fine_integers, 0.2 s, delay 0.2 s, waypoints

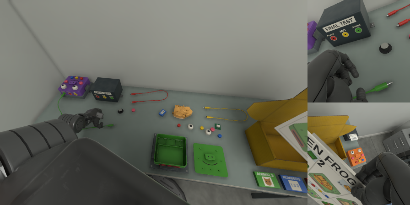R 317 -407 571, -19 12 -97, 84 -49 -23, 0, tips 15 41 124, 21 53 125, 3 51 124, -13 50 122, -27 51 108. L 211 456 50, 14 -15 -98, -74 -67 0, 11, tips 18 -28 106, 18 -66 108, 6 -43 74, -10 -40 66, -21 -40 59. Base. Head 30 52. Camera 53 36 664, 53 31 -79, 50 -87 0
31699,-40665,57150,-25491,-14623,1646,0,1527,4058,12383,2097,5330,12512,269,5132,12385,-1278,4984,12180,-2745,5090,10841,21092,45634,5047,27830,-12406,2863,1132,1757,-2825,10624,1766,-6588,10818,620,-4325,7429,-982,-4023,6591,-2145,-3956,5921,0,0,0,5240,9066

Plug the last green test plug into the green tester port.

31755,-40582,57232,-25398,-14681,1740,0,1599,6864,10967,1956,3443,11613,441,4251,11897,-1233,4759,12072,-2753,5093,10840,21121,44562,4646,27694,-12640,2879,1080,1754,-2820,10624,1724,-6507,10798,645,-4305,7384,-983,-4024,6422,-2115,-3945,5862,9,3,-5,5251,9067
